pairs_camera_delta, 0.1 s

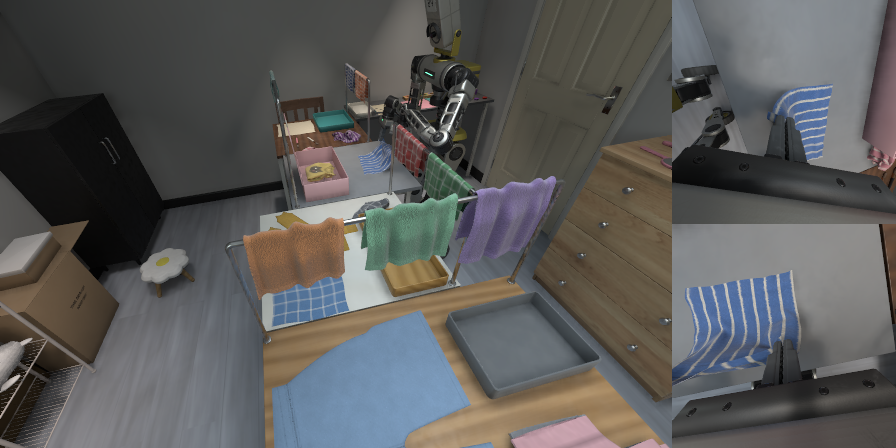R 269 -515 1682, -21 79 58, -19 -61 77, 2. L 317 -410 1528, -21 78 59, -97 -25 -1, 2. Base. Camera 1583, -6 -77 -64

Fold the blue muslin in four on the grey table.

R: position x=+0 y=+0 z=+2 rotation rx=+0.6 ry=+0.0 rz=+0.1 grip=+1 | L: position x=+1 y=+3 z=-1 rotation rx=-0.6 ry=+0.2 rz=-0.2 grip=+1 | base forward=+0 left=+0 turn_left=+0.0
